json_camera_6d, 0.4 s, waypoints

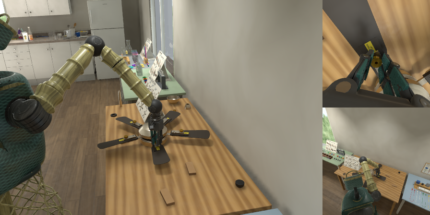R -27 207 1697, 4 92 38, -82 -19 54, 23. Base. Camera 1708, -4 -92 -39
{"arm": {"position": [-0.027, 0.207, 1.697], "rotation": [-0.572, 0.336, -0.749, -0.820, -0.190, 0.541], "gripper": 0.023}, "base": [0.000, 0.000, 0.000]}

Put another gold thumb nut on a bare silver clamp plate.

{"arm": {"position": [-0.027, 0.210, 1.698], "rotation": [-0.572, 0.336, -0.749, -0.820, -0.191, 0.540], "gripper": 0.014}, "base": [0.000, 0.000, 0.000]}
